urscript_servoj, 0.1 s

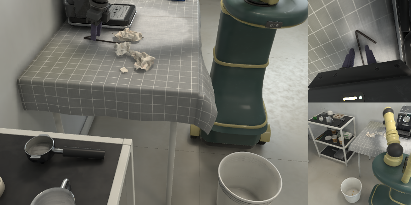R joints 64 66 -19 56 16 49 20, 259 -666 775, -3 -21 -98, -99 16 0, 32. Torso joints 576. Camera 1362 -315 1327, -78 -8 -62, -11 99 1
servoj([1.1116, 1.1463, -0.3340, 0.9816, 0.2712, 0.8626, 0.3488])
rq_move(182)
set_torso([0.576])

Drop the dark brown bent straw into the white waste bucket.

servoj([1.1119, 1.1549, -0.3330, 0.9803, 0.2718, 0.8564, 0.3491])
